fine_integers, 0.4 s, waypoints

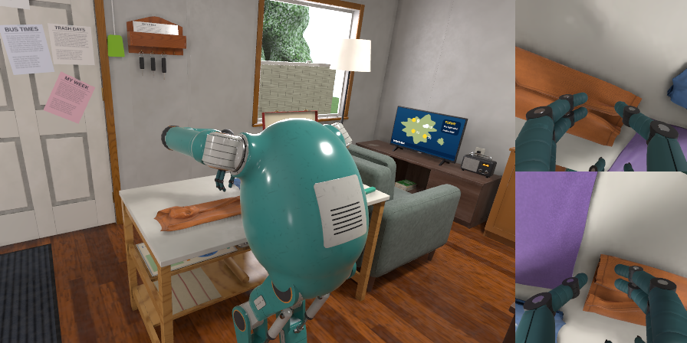R 361 -96 76, 5 1 -100, -34 94 -1, 38, tips 0 -28 145, 12 27 146, -12 27 146. L 487 -13 83, -5 0 -100, 35 -94 -2, 38, tips 0 28 146, 12 -27 147, -12 -27 147. Base. Camera -745 685 684, 77 -54 -34, -56 -83 6
36144,-9579,7611,-5341,30491,-24,3758,0,-2786,14529,1151,2699,14639,-1152,2665,14646,48711,-1317,8272,-30818,-5497,811,3786,0,2796,14566,1152,-2703,14653,-1151,-2697,14653,0,0,0

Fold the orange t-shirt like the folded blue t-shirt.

36121,-7130,6420,98,30806,52,3770,0,-2796,14526,1152,2710,14633,-1152,2676,14640,48278,-7187,6152,-31366,20,1010,3793,0,2807,14563,1151,-2738,14646,-1152,-2709,14646,-5,24,0
